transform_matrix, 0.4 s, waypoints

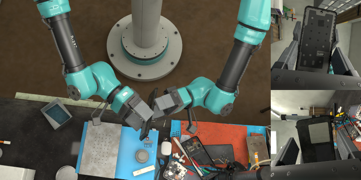R 778 -37 1014, 68 72 -12, 11 -26 -96, 84. L 740 4 1000, 39 -88 28, -9 26 96, 74. Camera 969 -54 1838, -33 -1 -94, 0 100 0
right matrix: 0.726 0.105 0.680 0.778 -0.640 -0.258 0.723 -0.037 0.251 -0.960 -0.120 1.014; gripper: 0.084
left matrix: 0.916 -0.089 0.390 0.740 0.399 0.264 -0.878 0.004 -0.025 0.961 0.277 1.000; gripper: 0.074

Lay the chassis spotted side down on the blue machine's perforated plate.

right matrix: 0.725 0.105 0.680 0.778 -0.641 -0.258 0.723 -0.037 0.252 -0.960 -0.120 1.014; gripper: 0.044
left matrix: 0.917 -0.091 0.388 0.739 0.398 0.264 -0.879 0.004 -0.022 0.960 0.278 0.999; gripper: 0.064
